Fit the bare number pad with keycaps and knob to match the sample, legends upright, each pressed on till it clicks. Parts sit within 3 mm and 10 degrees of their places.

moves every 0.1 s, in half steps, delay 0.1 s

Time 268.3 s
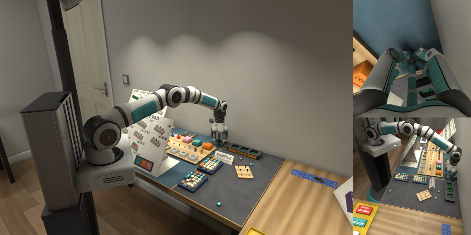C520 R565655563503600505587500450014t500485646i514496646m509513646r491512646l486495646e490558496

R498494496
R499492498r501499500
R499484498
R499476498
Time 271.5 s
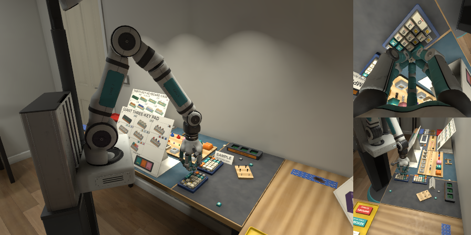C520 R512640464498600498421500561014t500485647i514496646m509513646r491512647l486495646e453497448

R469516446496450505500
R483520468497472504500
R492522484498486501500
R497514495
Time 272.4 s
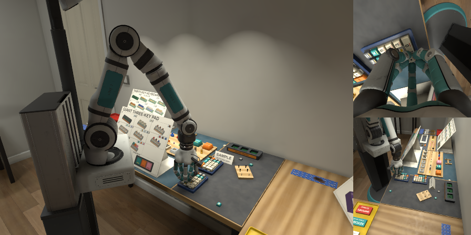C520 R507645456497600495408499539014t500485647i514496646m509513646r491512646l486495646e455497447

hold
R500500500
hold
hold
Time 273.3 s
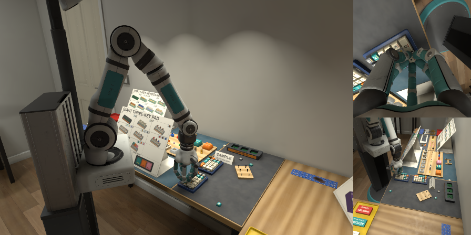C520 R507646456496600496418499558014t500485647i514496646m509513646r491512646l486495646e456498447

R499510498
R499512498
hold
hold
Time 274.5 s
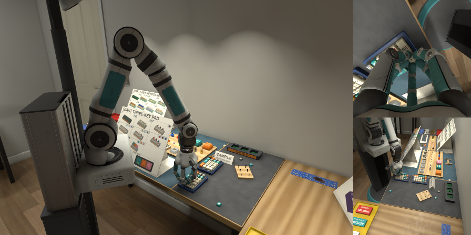C520 R507648456496600496420499560015t500485646i515496646m509513646r491513646l486495645e458499447

Rt500496500i504499500m502503500r498503500l495499500
Rt500492500i505499500m503504500r497504500l493498501
Rt500492500i504499500l491497501
Rt500493501m502502501l492497502
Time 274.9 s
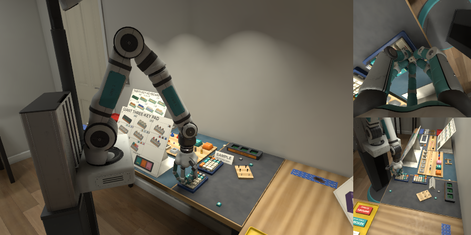C520 R507648456496600496420499560023t500480646i519494646m511516646r489516646l482494645e458499447

R499498498m501501501l493498502
R499490498
R499482498
R499486498t500501500l499499501
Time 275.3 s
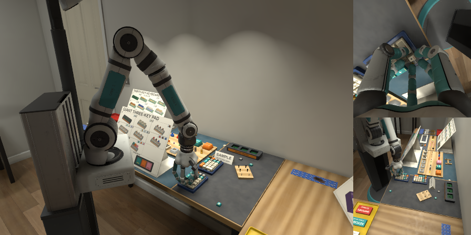C520 R507647456496600496420499560029t500475647i520494646m513518647r488517646l475492647e456498447

Rt500503500l503501500
Rl505501500
Rl505502499
R499496498
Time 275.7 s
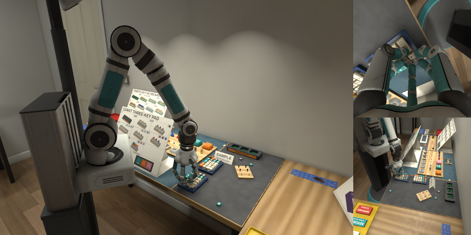C520 R507646456496600496420499560028t500478647i520494646m513518647r488517646l477492647e456498447

R499480498
R499464498
R499460498
R499464498
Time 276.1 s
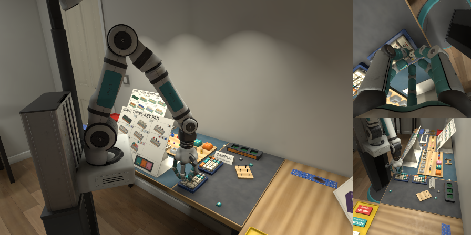C520 R507641456496600496420499560027t500478647i520494646m513518647r488517646l479493647e450496445

R499478498
hold
hold
Ri501499501m500501500r499501500l499500500
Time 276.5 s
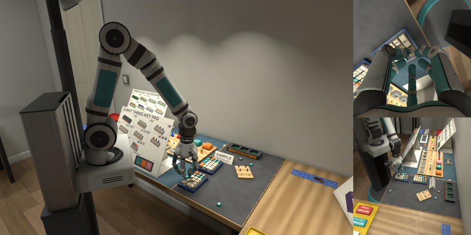C520 R507637456496600496420499560027t500478647i520494646m513518647r488517646l479493647e448495445

Rt500491503i513495505m506508503r494508503l487495505
Rt500468507i544485506m519526507r481526507l457486506
Rt500450504i575476493m531543504r468544504l426476494
Rt500443497i575476482m533546498r466547498l425476482
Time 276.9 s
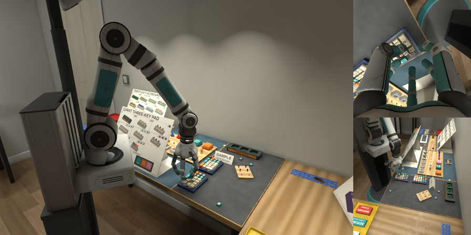C520 R507637456496600496420499560081t500450653i556482653m528539653r472538653l444482654e448495445

Rt500460493i551484481m525534493r475534493l449483480
Ri523492487l476492485
Ri512496491l490496492
Ri508497493r498503499l492498493
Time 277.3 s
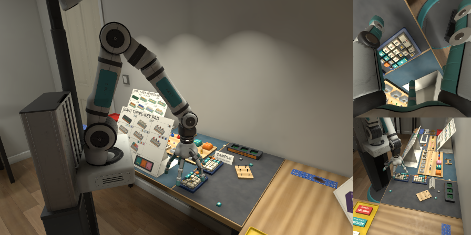C520 R507637456496600496420499560158t500411647i607465634m552572647r448572647l393465634e448495445

Rl494498495
Ri503499497
Rt500505500m499498500r501498500
R497500499505500497500t500508500m497496500r503495500
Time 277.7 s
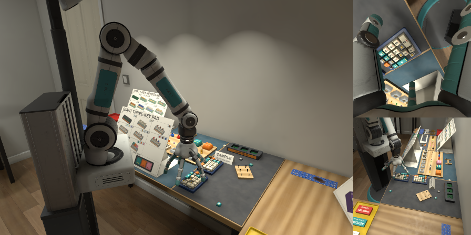C520 R507637456496600496420499560158t500411647i613463629m553572647r447573647l387463629e448495445

R497500499510500493500t500511500m495493500r505493500
Rt500511500m494492500r506492500
R496498497t500508500m494491500r506491500
R496500500499500498500t500506500m493491500r507491500
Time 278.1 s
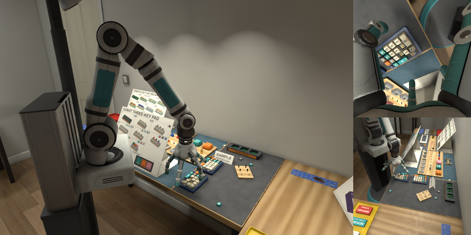C520 R507637456499600500420499560138t500425647i613463629m546563647r454563647l387463629e446494444

R495500503t500504500m493491500r506491500
R493500504t500504500m493491500r507491500
R492500502t500505500m493491500r507491500
R492502502t500507500m493491500r507491500
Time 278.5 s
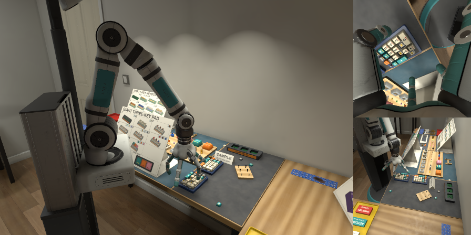C520 R505638457500600500420500560117t500430647i613463629m538552647r462552647l387463629e445494444

R493502504t500508500m493491500r507491500
R493500504t500508500m493490500r507491500
R493500504t500508500m493490500r507491500
R493500504t500508500m493490500r507490500
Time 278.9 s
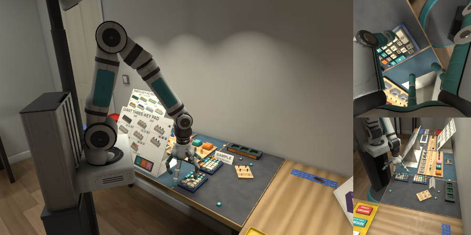C520 R504638458500600500420500560093t500439647i613463629m530542647r470542647l387463629e445494444

R493500504t500508500m493490500r507490500
R494500501t500509500m493490500r507490500
R494502501t500510500m496494500r506491500
R493502504t500511500m497495500r503495500
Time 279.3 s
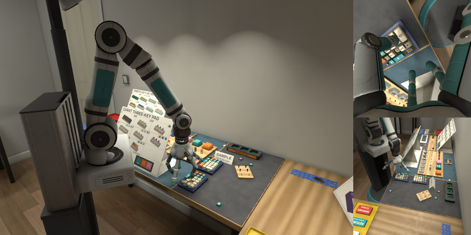C520 R503639459500600500420500560068t500450647i613463629m522531647r478531647l387463629e444494445

R493500504t500511500m498497500r502496500
R492500502t500512500
R492502502t500504499i499500501m497496499r503496499
R495504503505500506500t500513495i496501504m492489495r508489495l503501502
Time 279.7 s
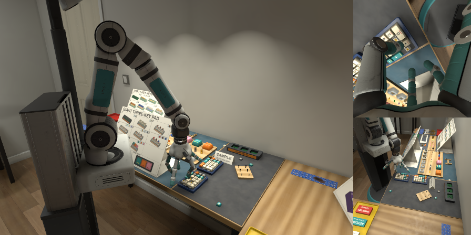C520 R501639460500600500420500560054t500463647i613463629m520528647r480527647l387463629e444494445

R496504502509500513500t500502500i499500500m499500500r500500499l501500500
R497508499512500514500t500506499i499500500m498497499r502498499l501500500
R497514499511500512500t500497502i502500498m504505502r496506502l498499498
R499518498509500513500i502500498
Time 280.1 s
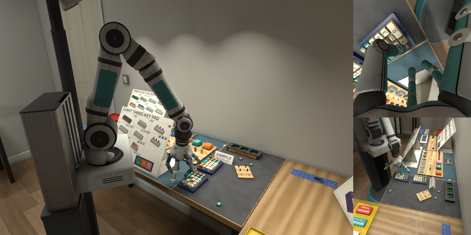C520 R500641461490599507420488559045t500468645i609464633m517524645r482524645l389464630e449495445

R499516498509500513500t500498501i502500498
R499510498506500508500i502499498m501502501
R499502498504500503500
Ri505498495
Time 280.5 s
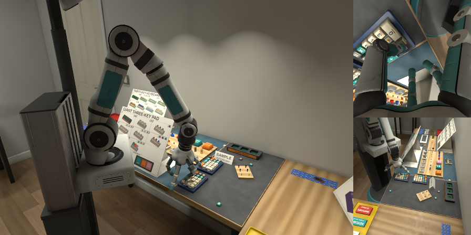C520 R500644461483598512421480558052t500466646i608465634m520527647r480527646l387463629e455497445

Ri506498494
R499500498i504499496
R499506498i502499498
R499512498i502499498
R499514498
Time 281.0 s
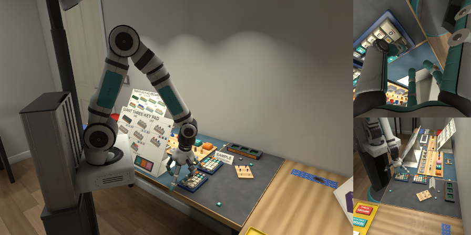C520 R500645461483598512421480558052t500466646i609465633m520527647r480527646l387463629e457498445

R498514496i504499496
R502514495
R503514494t500499501
R503518494i502499498
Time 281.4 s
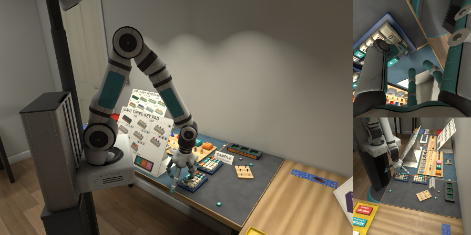C520 R501647460484598512421480558049t500470644i609465633m520527647r480527646l387463629e459499445

R503520494t500494503
R500522496t500490505
R498526496t500486506i504499496
R496528497t500482508
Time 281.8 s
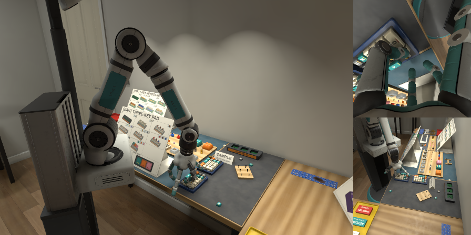C520 R503649459485598511421482558044t500478641i608464633m520527647r480527646l387463629e461500445

R495530498t500478510
R493530499t500474512
R490526503t500469513
R487514505t500465514
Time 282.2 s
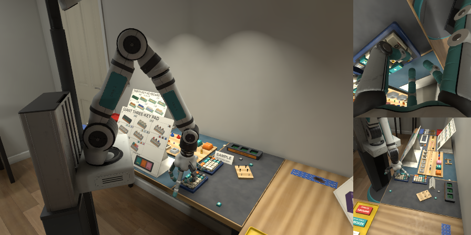C520 R504650458486598511421482559041t500482638i608465633m520527647r480527646l387463629e462500445

R485502506t500462513
R484496508t500461511
R484490508t500463509
R491480505t500467506
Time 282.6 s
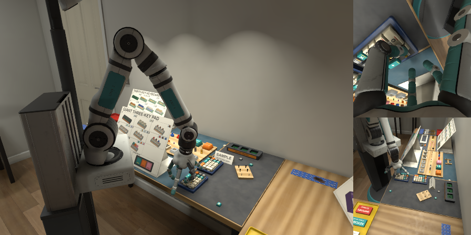C520 R501647461485598511421482558051t500467646i608465633m520527647r480527646l387463629e457498445

R498470501t500475503
R505466504t500489500
R506468511t500511499
R503480510t500523497
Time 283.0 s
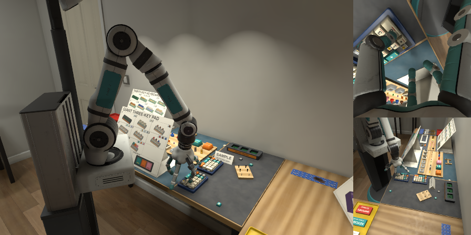C520 R501641462484598512421480558069t500440651i608465633m520527647r480527646l387463629e452496445

Rt500523496
Rt500515496
Rt500507498
Rt500504499m499498500r501499500
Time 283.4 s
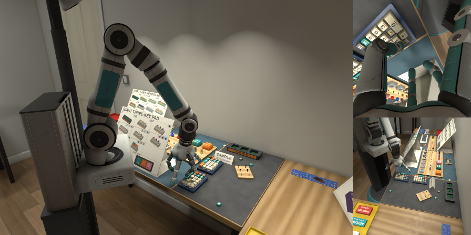C520 R501639463484598512421480558053t500464647i608465633m520527647r480527646l387463629e451496445

R503498501500502500500t500506500m497495500r503497501
R506500508499506498500t500509500m495493500r505494501
R516500521496514493500t500511500m493491500r506492500
R528500537490522489500t500511500m493490500r507490500
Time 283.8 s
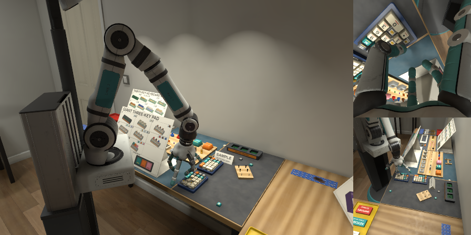C520 R502639464485598512423481561041t500472647i608465633m517523647r483524647l387463629e452496445

R544498558487534489500t500511500m492490500r507490500
R558498576487546489500t500507499m498497499r504494499
R567498585487550489500t500510495i503499497m494492495r506492495l502501502
R570500587488552490500t500501500i504499496m498498499r501498499l500501500
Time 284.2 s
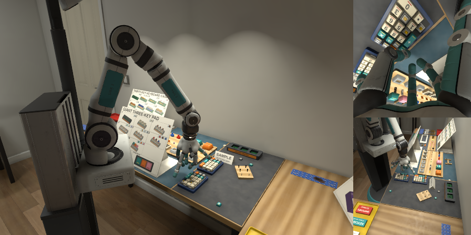C520 R513639478496600504442494581018t500484646i608465633m510514647r490514647l387463629e457499453

R572500591493556495500t500502500m499498500r501498500
R576498593496560497500t500509495i503499498m495493496r505493496l502501502
R577498595500560500500t500523483i499500500m488483486r513482486l504501503
R577498595502560499500t500499502i504499496m500500502r500501502l499499500
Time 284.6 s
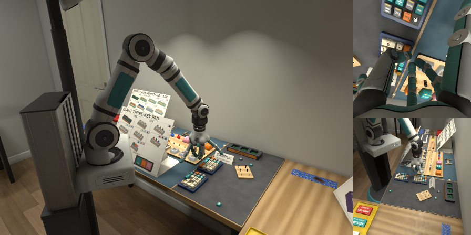C520 R530639499499600499481501598005t500491643i609465633m507509644r493509644l388464630e468507465

R576498593502560499500t500492505i502499498m502504503r498505503l499499500
R577498595502558499500t500492505i499500501r498505503l502500502
R577500595502558499500t500496503i502499498m500502502r500502502l499500499
R577498595503560496500t500507496i499500500m495495496r505494496l501500500
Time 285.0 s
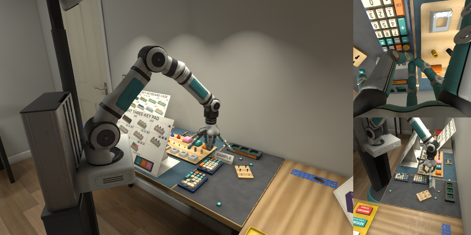C520 R547639521499600499525501597009t500488645i610464632m508510645r492510645l390464632e479520476

R577496595508560489500t500517490i496502503m490487491r510487491l500501500
R574496594516558483500t500499501i502499498m500501501r500500501l497499498
R570498587520554478500i503499498l498499498
R565500581524550476500l496499497
